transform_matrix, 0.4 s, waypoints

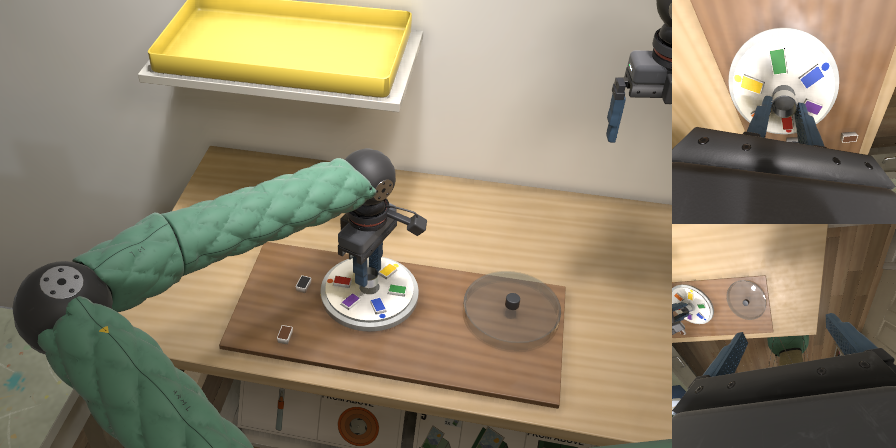R 739 -115 386, 0 0 -100, 0 -100 0, 110. L 754 294 72, 0 -1 -100, -87 50 0, 33. Camera -256 251 1096, 74 7 -67, 7 -100 -2
right matrix: 1.000 0.000 -0.002 0.739 0.000 -1.000 -0.002 -0.115 -0.002 0.002 -1.000 0.386; gripper: 0.110
left matrix: -0.501 -0.866 -0.001 0.754 -0.866 0.500 -0.007 0.294 0.006 -0.003 -1.000 0.072; gripper: 0.033

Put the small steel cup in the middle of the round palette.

right matrix: 1.000 0.000 -0.001 0.739 0.000 -1.000 -0.001 -0.115 -0.001 0.001 -1.000 0.386
left matrix: -0.501 -0.866 0.004 0.755 -0.866 0.501 -0.004 0.295 0.001 -0.005 -1.000 0.067; gripper: 0.030
